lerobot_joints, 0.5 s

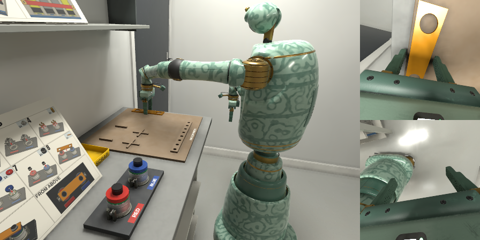R joints -8 14 5 135 123 162 98, 286 -295 768, 0 0 -100, 28 -96 0, 110. L joints 98 7 -112 39 133 -89 -108, 649 135 873, 0 0 -100, -27 96 0, 62. Torso joints 286. Base. Camera -87 1119 1331, 43 -81 -39, -88 -48 3
{"right_j1.pos": -7.5, "right_j2.pos": 13.6, "right_j3.pos": 5.2, "right_j4.pos": 135.0, "right_j5.pos": 123.3, "right_j6.pos": 162.4, "right_j7.pos": 97.7, "right_grip.pos": 100, "left_j1.pos": 98.3, "left_j2.pos": 6.9, "left_j3.pos": -112.5, "left_j4.pos": 39.2, "left_j5.pos": 133.4, "left_j6.pos": -89.2, "left_j7.pos": -108.1, "left_grip.pos": 56, "t1.pos": 286.3, "forward.pos": 0.0, "left.pos": 0.0, "turn_left.pos": 0.0}

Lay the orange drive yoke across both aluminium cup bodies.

{"right_j1.pos": -7.5, "right_j2.pos": 13.5, "right_j3.pos": 5.2, "right_j4.pos": 135.0, "right_j5.pos": 123.3, "right_j6.pos": 162.4, "right_j7.pos": 97.7, "right_grip.pos": 100, "left_j1.pos": 98.3, "left_j2.pos": 6.9, "left_j3.pos": -112.4, "left_j4.pos": 39.1, "left_j5.pos": 133.4, "left_j6.pos": -89.4, "left_j7.pos": -108.1, "left_grip.pos": 32, "t1.pos": 286.3, "forward.pos": 0.0, "left.pos": 0.0, "turn_left.pos": 0.0}
